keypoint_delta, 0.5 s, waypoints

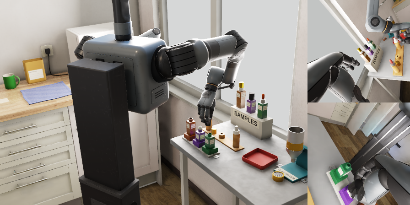R 213 759 1590, -3 100 -2, -56 -3 -83, 18, tips 17 27 123, 25 62 125, 6 61 124, -13 42 57. L 101 612 1926, 26 96 -9, -91 27 31, 96, tips 17 13 122, 29 -106 123, 6 -107 125, -18 -107 121. Camera 898, -2 38 92, 100 6 0

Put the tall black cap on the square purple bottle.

R461492498480499489538500507t503525492i499487496m500489495r500500500 L500500499
